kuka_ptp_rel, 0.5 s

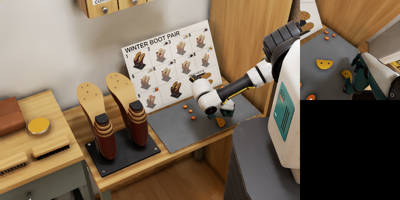R joints -35 43 98 31 -97 167, 67 -514 778, 0 0 -100, -94 -35 0, 27, tips 16 17 107, 16 75 107, 6 44 74, -10 40 66, -22 39 59. Torso joints 459. Base. Camera 368 581 1912, -1 -73 -68, -100 6 -4

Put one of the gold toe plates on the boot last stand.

PTP_REL {A1 1.85, A2 -3.07, A3 -2.66, A4 -1.81, A5 0.14, A6 0.45}
GRIP(22.5)
SET_thumb({thumb_x -0.1, thumb_y 1.7, thumb_z -0.3})
SET_index({index_x -0.1, index_y -2.1, index_z 0.0})
SET_middle({middle_x 0.0, middle_y 0.0, middle_z -0.9})
SET_ring({ring_x 0.0, ring_y -0.1, ring_z -1.0})
